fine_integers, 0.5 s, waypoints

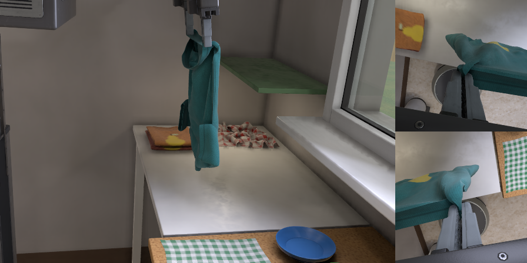R 503 -65 1218, 14 1 -99, 10 -100 0, 5. L 479 153 1220, 13 1 -99, 10 -100 0, 3. Base. Camera 316 -1285 1386, 14 94 -32, 99 -12 8
50276,-6467,121826,-31273,-1558,-2209,459,47924,15340,121987,-31278,-1506,-2122,271,0,0,0

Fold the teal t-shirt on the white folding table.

43010,-7082,122653,-31401,-1582,-563,251,40682,14710,122772,-31331,-1487,-617,326,1,0,0
